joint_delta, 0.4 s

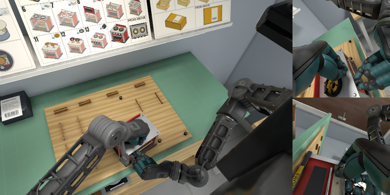R joints 49 28 -123 118 -67 -68 36, 318 63 109, 97 16 -18, -12 97 21, 3, tips 14 33 125, 16 57 125, 7 44 66, -11 42 58. L joints 38 46 -64 126 65 -59 -17, 350 32 141, 1 -5 -100, -11 99 -5, 0, tips 16 -41 124, 24 -48 125, 6 -48 124, -10 -42 58. Torso joints 540. Base. Camera 113 222 798, 48 -39 -79, -55 -83 9

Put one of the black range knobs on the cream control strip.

R502501502499502503501497t501508498i501494499m500500501r500500500 L488498492490490514492500t500493499i499501499m500502499r500500500 T499 B500500500
